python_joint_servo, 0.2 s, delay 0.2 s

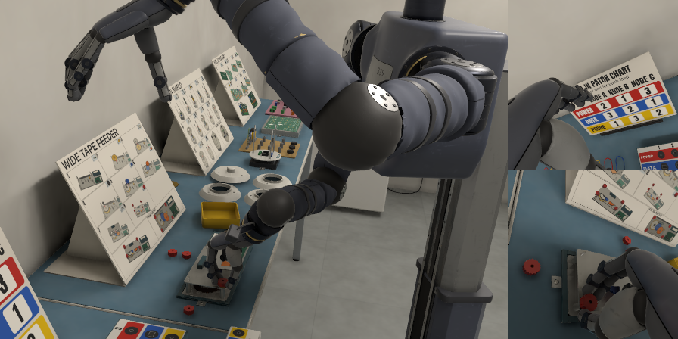R joints 10 -1 -57 99 -30 -109 92, 381 -6 50, -1 0 -100, 72 -70 0, 17, tips 15 31 124, 24 63 125, 6 64 125, -10 40 66, -21 39 60. L joints 92 51 -58 103 70 -98 44, 560 254 503, 0 0 -100, -100 0 0, 96, tips 15 12 123, 21 -106 124, 4 -106 125, -13 -107 122, -28 -104 102. Torso joints 862. Base. Camera 475 1068 699, -12 -93 -35, -99 10 7
right.servo_j([0.167, -0.012, -0.997, 1.719, -0.527, -1.905, 1.598])
right.gripper.move(0.017)
right.move_thumb(0.015, 0.031, 0.124)
right.move_index(0.024, 0.063, 0.125)
right.move_middle(0.006, 0.064, 0.125)
right.move_ring(-0.010, 0.040, 0.066)
right.move_little(-0.021, 0.039, 0.060)
left.servo_j([1.600, 0.889, -1.007, 1.797, 1.218, -1.709, 0.775])
left.gripper.move(0.096)
left.move_thumb(0.015, 0.012, 0.123)
left.move_index(0.021, -0.106, 0.124)
left.move_middle(0.004, -0.106, 0.125)
left.move_ring(-0.013, -0.107, 0.122)
left.move_little(-0.028, -0.104, 0.102)
torso.move(0.862)
base.move(0.000, 0.000, 0.000)

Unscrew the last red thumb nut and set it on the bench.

right.servo_j([0.187, 0.144, -1.072, 1.850, -0.414, -1.717, 1.367])
right.gripper.move(0.000)
right.move_thumb(0.015, 0.042, 0.121)
right.move_index(0.023, 0.057, 0.124)
right.move_middle(0.006, 0.059, 0.123)
right.move_ring(-0.010, 0.040, 0.061)
right.move_little(-0.020, 0.039, 0.055)
left.servo_j([1.600, 0.888, -1.007, 1.794, 1.217, -1.708, 0.774])
